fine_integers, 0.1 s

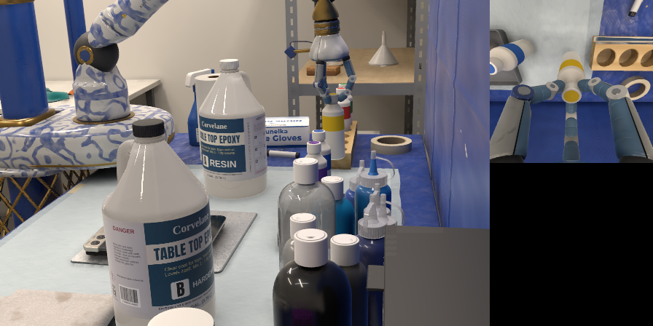R 658 -25 203, 7 1 -100, 50 86 4, 22, tips 0 -19 145, 17 9 145, -17 9 145. Base. Camera 755 -1520 503, -20 94 -29, 98 19 -5
65775,-2521,20306,8027,29687,382,2234,0,-1910,14496,1697,925,14503,-1659,942,14506,0,0,0

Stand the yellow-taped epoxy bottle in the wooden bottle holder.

65835,2860,21355,8033,29714,397,712,0,281,13300,-1077,-579,12613,1047,-691,12608,2,7,-1
